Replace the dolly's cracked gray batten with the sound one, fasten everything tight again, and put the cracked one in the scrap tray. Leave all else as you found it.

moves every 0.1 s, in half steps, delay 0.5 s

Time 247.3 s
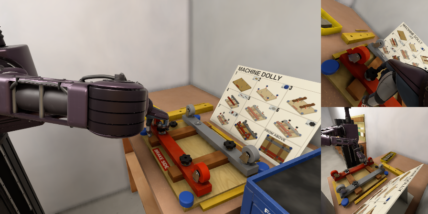C524 R488589392500600500587500550041t512504604i513578605m506537562r492534554l482534548e476529313

R555500448
R512500418i498502499
R453500441i498497500
R422498492i499494501
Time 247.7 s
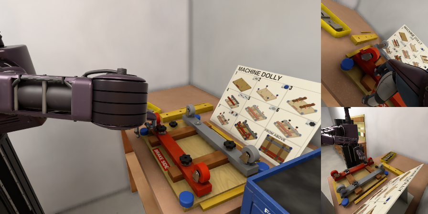C524 R479589396500600500587500550038t512503604i512571606m506537562r492534555l482533550e478528322

R443498553i499496501
R488500582i501497500
R542502557i502500500
R573504510i502504500
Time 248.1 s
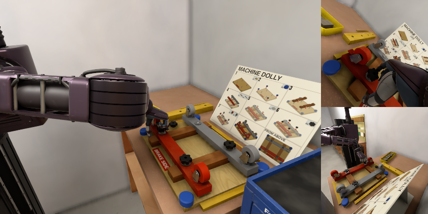C524 R488589392500600500586500550042t512504604i513580605m506537562r492534555l482533550e476527315

R555502450i501504500
R515500419i498505499
R458500437i497498500
R423500490i498493501
